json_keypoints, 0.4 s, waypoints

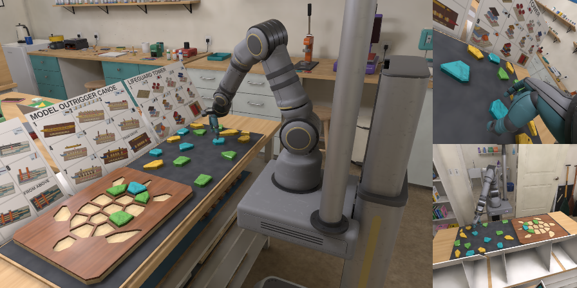R 443 -207 72, 0 1 -100, 69 -73 -1, 39, tips 13 4 105, 13 74 106, 6 37 62. Base. Camera -116 824 589, 43 -79 -44, -89 -46 -4
{"arm": {"points": [442.9, -208.6, 191.6, 422.9, -185.6, 71.8, 463.5, -228.7, 71.4], "thumb": [13.1, 3.9, 104.5], "index": [12.9, 74.4, 105.5], "middle": [5.6, 36.9, 61.8]}, "base": [0.0, 0.0, 0.000]}

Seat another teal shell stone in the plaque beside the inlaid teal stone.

{"arm": {"points": [444.1, -240.2, 163.8, 426.6, -216.8, 43.7, 461.4, -265.1, 44.0], "thumb": [12.9, 3.4, 104.5], "index": [11.9, 74.2, 105.4], "middle": [5.7, 37.0, 61.6]}, "base": [0.0, 0.4, 0.001]}
